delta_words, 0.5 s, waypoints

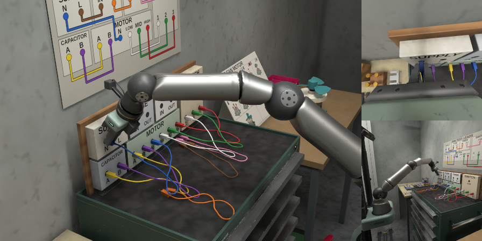R -219 590 1124, -49 82 31, 53 0 85, 12. Camera 1732, -1 43 90, 100 3 0

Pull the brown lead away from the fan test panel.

R right 4 up 4 near 1 tipleft 1 open 10
